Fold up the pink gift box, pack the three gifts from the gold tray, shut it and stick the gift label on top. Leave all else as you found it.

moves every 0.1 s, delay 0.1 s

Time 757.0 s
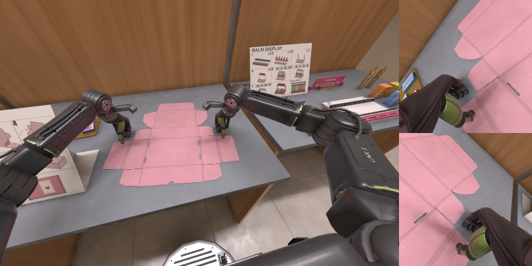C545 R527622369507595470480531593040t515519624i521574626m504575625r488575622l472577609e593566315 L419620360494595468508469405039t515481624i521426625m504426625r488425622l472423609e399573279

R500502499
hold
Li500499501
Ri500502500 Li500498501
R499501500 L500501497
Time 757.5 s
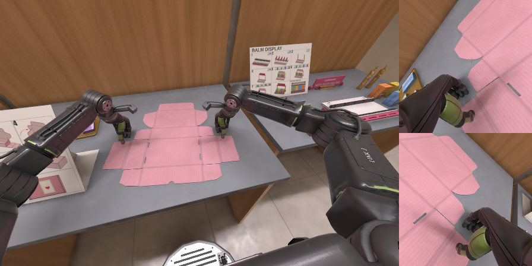C545 R527622369506595470479530593039t515519624i521573625m504575625r488575622l472577609e593566316 L419620361494595469508470405039t515481624i521427625m504426625r488425622l472423609e399573280

R495501506500495499500 L498501489499496500500
R491500514500491500500i500504500 L496502481499491500500
R489499517500489500500m500500501 L495502478499489500500i501498500e486501486
R490499516500490500500i500505501 L495502480499490500500
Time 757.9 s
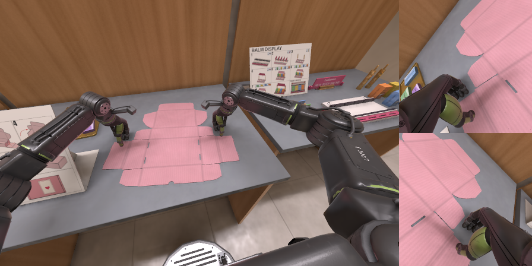C545 R524623375510595471468531589039t515519624i521574625m504574625r488575622l472577609e588566318 L418620354498595469519470407040t515481624i521425626m504426625r488425622l472423609e394574275

R494499509500494500500 L496502486
Li500499500
Ri501504501 Li499500500
hold
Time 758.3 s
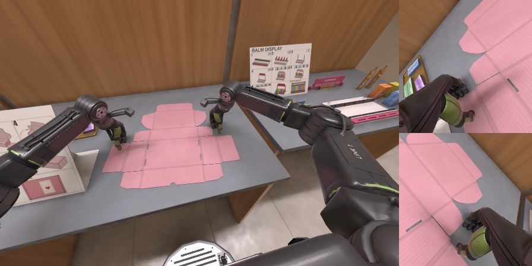C545 R523622377511595471464531588040t515519624i521574625m504574626r488575622l472577609e585566319 L417620352499595469522470407041t515481624i521425625m504426625r488425622l472423609e392574273

Li499501500
B493500500
B480500501
B466499502
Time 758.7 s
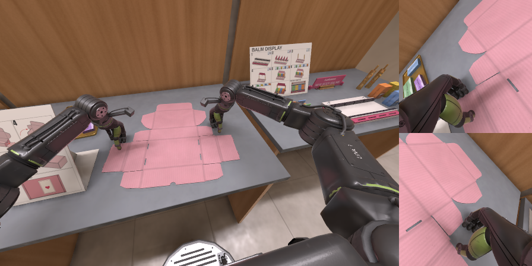C546 R523622376511595472465530588041t515519624i521576626m504574626r488575622l472577609e586566317 L417620352499595469522470407040t515481624i520426625m504426625r488425622l472423609e393574271

Ri500502500 L501501491 B453499502
B445499502
Ri500499500 Li501500501 B441498502
Ri500498500 B441498502
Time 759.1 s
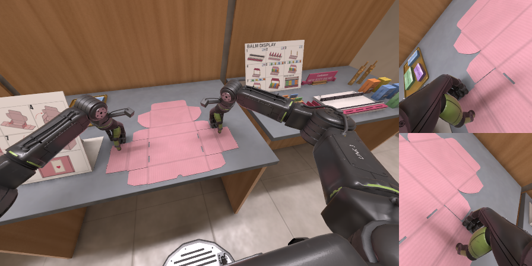C545 R523622376511595472465530588041t515519624i521577626m504574626r488575622l472577609e585566322 L417620352499595469522470407040t515481624i521425626m504426625r488425622l472423609e391574277

B443498502
Ri500498500 B450499502
Ri500498500 B460499502
Ri500498500 B473499501
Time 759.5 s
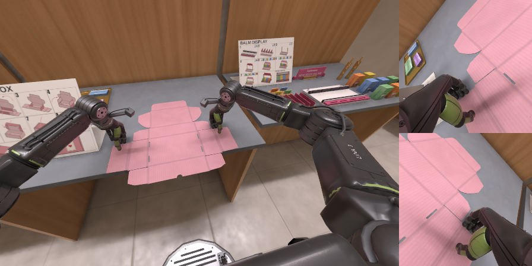C545 R523622377511595472465530588040t515519624i521575626m504574626r488575622l472577609e585566321 L417620353499595469522470407040t515481624i521425626m504426625r488425622l472423609e392574275

B487499500
Li500501499
hold
hold
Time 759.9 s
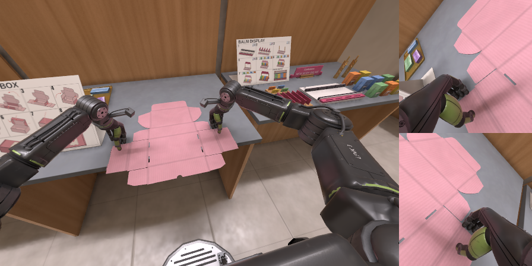C545 R523623377511595471465531588038t515519624i521571625m504573625r488575622l472577609e585566319 L417620352499595468522469407038t515481624i521430624m504426625r488425622l472423609e393574273

Li500495501
Ri499504500m500502500 Li500493501m500498500
Rm500502500 Li500493501m500499500
Ri500503500m500501500
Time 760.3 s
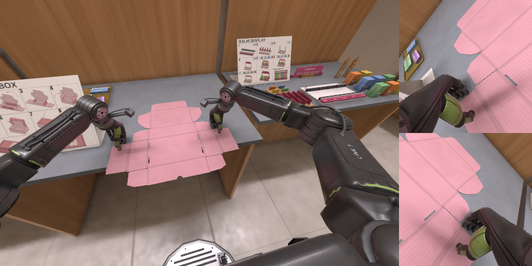C545 R523623377511595471465531588040t515519624i520574625m504575625r488575622l472577609e585566319 L417620352499595468522469407039t515481624i521428625m504425625r488425622l472423609e392574273

Ri500502500 Li500494501
Li500493501
R500499499 L500499499
R500488500i500502501 L500489501i500492501
R499474502 L499475502
R499468504503497502500i501500500 L503469499501504499500i500500501
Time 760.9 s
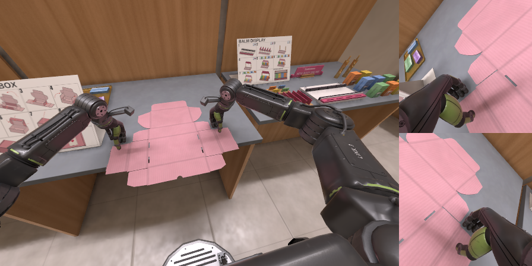C546 R523618377511595471465531588041t515519624i521576626m504575625r488575622l472577609e585564319 L417616352499595468522469408043t515481624i521421626m504425625r488425622l472423609e393572274

R500472504505494505500i500499500 L509472494501510499500i500504500
R501481503508491508500i500499500 L514481489501514499500
R502490503510488509500i500499500 L516490486501517498500i500503499
R502495504510487510500 L518496484501518497500
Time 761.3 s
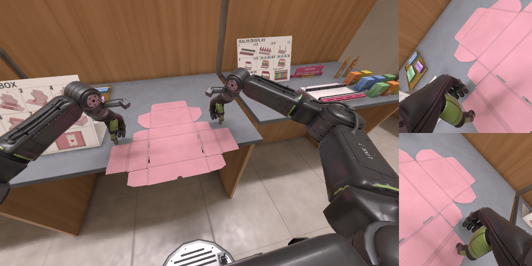C545 R523610380504598483451517585040t515519624i521575626m504575625r488575622l472577609e591563317 L422608349494595470503470405041t515481624i521425626m504425625r488425622l472423609e390570272

R501496504510487510500 L517497485502518497500
R501496504510487510500 L517497485502518498500
R501496504510488510500 L517498483501518498500
R502497504510488510500 L517497484501518498500
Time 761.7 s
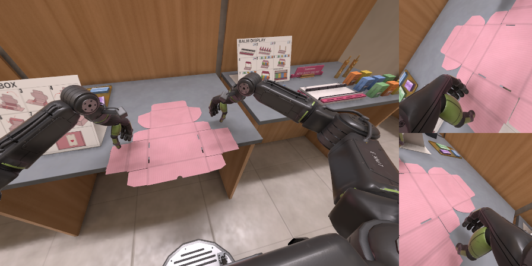C545 R523608383491600497434496575040t515519624i521574626m504575625r488575622l472577609e597567313 L429607342490596474476472407040t515481624i521426625m504425625r488425622l472423609e388572269

R502497504511487510500 L518497484501518497500
R502496505511488510500 L517497484501518497500e497500496
R501496505510488510500 L517497484501518498500
R502497505510487510500 L517497484502518498500
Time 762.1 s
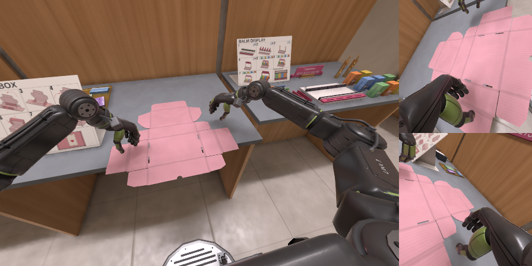C545 R523607385475596509423475559040t515519624i521574626m504575625r488575622l472577609e601572309 L437606336486597480450475417040t515481624i521426625m504425625r488425622l472423609e386572267

R502497505511487510500 L518498484501518497500
R501498504511487510500 L518500484501518497500
R500500504510487510500 L519501483501519498500
R498505504508487511500 L520503483501519498500
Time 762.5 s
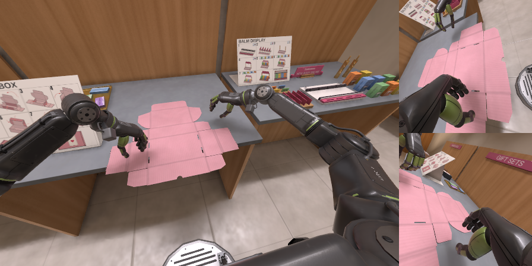C545 R522607388455588517420452536040t515519624i521574626m504575625r488575622l472577609e599580308 L446606329484598486426479437040t515481624i521426625m504425625r488425622l472423609e386574266

R497510503507486512500 L521504483501518497500
R495515501505486512500 L521506483501517497500
R494519501504486512500 L522508483501518497500
R494519501504487511500 L522509484501517497500
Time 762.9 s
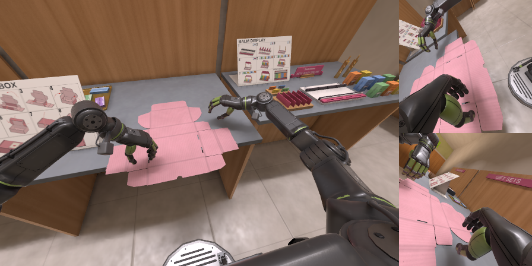C545 R520614389436576511425435516040t515519624i521574626m504575625r488575622l472577609e587588310 L456610322485599492411483459040t515481624i521426625m504425625r488425622l472423609e388577266

R494517501503489509500 L519508485501515498500
R495513500503491508500 L517510486501514498500
R497507498502494505500 L513516489501511498500
L509523492500507499500
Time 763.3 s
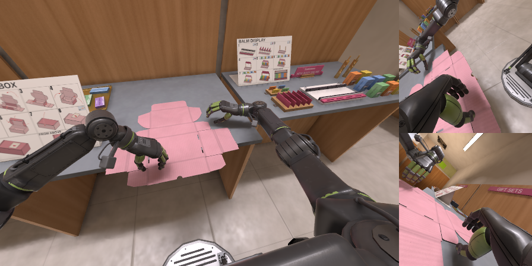C545 R518619389427569506432427505040t515519624i521574626m504575625r488575622l472577609e573587316 L463616317486599496404486476040t515481624i521426625m504425625r488425622l472423609e390581267

L505522495500503499500
R499499498 L502518498
R491499497 L500515499
R484500496 L499513499
